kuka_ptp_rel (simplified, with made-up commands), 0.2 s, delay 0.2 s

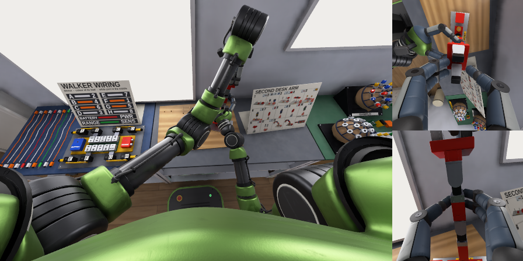R joints -6 -18 129 52 -22 37, 565 -197 1022, 94 -30 14, -30 -95 0, 15, tips 0 -15 144, 12 17 146, -12 17 146. L joints -44 58 83 -15 -103 -161, 568 -215 1128, -2 -5 -100, 95 -30 0, 30, tips 0 24 146, 12 -23 147, -12 -23 146. Torso joints 535. Base. Camera 99 -7 1523, 49 -4 -87, -8 -100 0

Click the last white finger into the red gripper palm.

R: GRIP(0.4)
L: GRIP(18.4)
L: SET_thumb({thumb_x 0.0, thumb_y -1.0, thumb_z 0.0})
L: SET_index({index_x 0.0, index_y 1.0, index_z 0.0})
L: SET_middle({middle_x 0.0, middle_y 2.4, middle_z -0.8})
